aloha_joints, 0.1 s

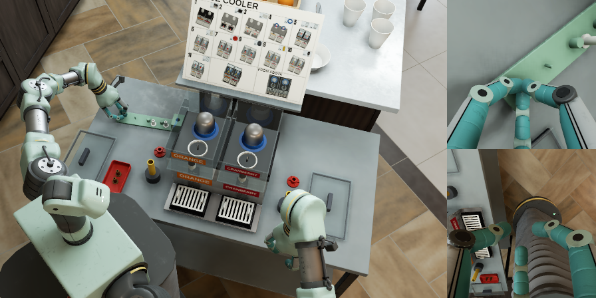R joints 113 61 -81 112 -127 146 -2, 393 -326 406, 0 -1 -100, -100 0 0, 31, tips 0 -23 147, 20 12 147, -21 12 147. L joints 61 70 -92 56 -67 64 -104, 459 569 23, 26 -35 -90, 54 -72 44, 0, tips 0 7 146, 6 -2 145, -9 -3 146. Torso joints 383. Base. Camera -34 -498 1512, 39 38 -84, 74 -67 4
[1.058, 1.230, -1.607, 0.972, -1.178, 1.114, -1.816, 0.00, 0.000, 0.007, 0.146, 0.006, -0.002, 0.145, -0.009, -0.003, 0.146, 1.969, 1.065, -1.415, 1.960, -2.210, 2.554, -0.040, 0.22, 0.000, -0.023, 0.147, 0.020, 0.012, 0.147, -0.021, 0.012, 0.147, 0.383, 0.000, 0.000, 0.000]

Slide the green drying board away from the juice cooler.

[1.030, 1.242, -1.595, 0.910, -1.146, 1.159, -1.913, 0.00, 0.000, -0.001, 0.141, -0.005, 0.002, 0.139, 0.003, 0.002, 0.139, 1.969, 1.064, -1.415, 1.960, -2.210, 2.554, -0.040, 0.22, 0.000, -0.023, 0.147, 0.020, 0.011, 0.147, -0.020, 0.012, 0.147, 0.383, 0.000, 0.000, 0.000]
